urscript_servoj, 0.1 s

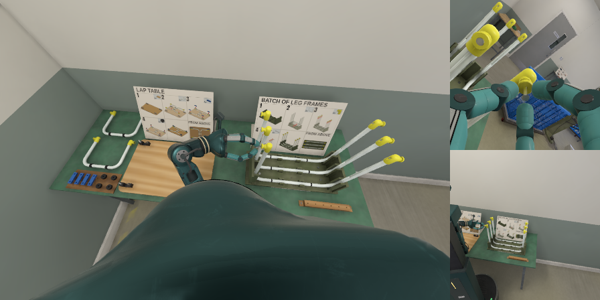R joints -18 5 132 -80 -96 117, 331 -159 348, -30 -95 3, -89 29 34, 17, tips 0 -17 153, 15 9 153, -15 8 152. Torso joints 601. Base. Camera 95 -13 779, 48 -10 -87, -20 -98 0
servoj([-0.3088, 0.0866, 2.3020, -1.3936, -1.6824, 2.0376])
rq_move(225)
set_thumb([0.000, -0.017, 0.153])
set_index([0.015, 0.009, 0.153])
set_middle([-0.015, 0.008, 0.152])
set_torso([0.601])
set_base([0.000, 0.000, 0.0000])

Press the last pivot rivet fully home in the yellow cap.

servoj([-0.3387, 0.0984, 2.2917, -1.4159, -1.7040, 2.0401])
set_index([0.015, 0.008, 0.153])
set_middle([-0.015, 0.009, 0.152])
set_base([0.000, 0.000, -0.0002])
